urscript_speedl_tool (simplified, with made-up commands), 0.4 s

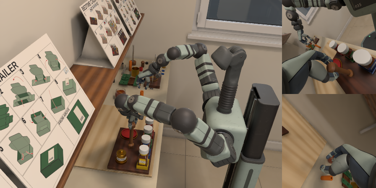R 55 796 1436, 0 100 0, -97 0 25, 14, tips 13 21 104, 13 58 105, 5 37 62, -8 34 55. L 5 814 1103, -1 100 1, -34 0 -94, 31, tips 13 -16 105, 20 -59 106, 5 -60 105, -8 -35 47. Base. Camera 977, 3 51 86, 100 -6 0

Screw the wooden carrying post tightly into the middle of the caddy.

right: speedl(in_tool([0.000, 0.000, 0.000, 0.00, 0.00, 0.00]), a=5)
right: rq_move(211)
right: set_thumb([0.000, 0.000, 0.000])
right: set_index([0.000, 0.000, 0.000])
right: set_middle([0.000, 0.000, 0.000])
right: set_ring([0.000, 0.000, 0.000])
left: speedl(in_tool([-0.003, -0.002, -0.003, -0.01, 0.01, -1.04]), a=5)
left: rq_move(115)
left: set_thumb([0.000, 0.015, 0.000])
left: set_index([0.000, -0.017, 0.000])
left: set_middle([0.000, -0.019, 0.001])
left: set_ring([0.000, 0.002, 0.012])
set_base([0.000, 0.000, 0.000])
